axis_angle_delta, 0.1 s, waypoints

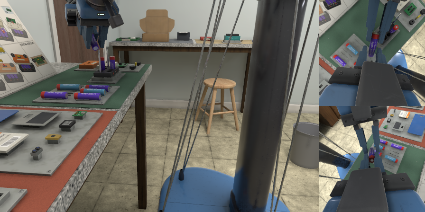R 439 95 954, -47 67 -57, 82 58 0, 17. L 414 130 936, 34 -47 -82, -81 -58 0, 28. Base. Camera 156 806 1001, 10 -93 -35, -99 -11 0

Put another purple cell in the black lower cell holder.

right position: 0.4 -0.9 0.8; gripper: 1.3
left position: -0.6 0.9 0.7; rotation: 0.05 -0.05 1.00 0.6
base: 0.0 0.0 0.0
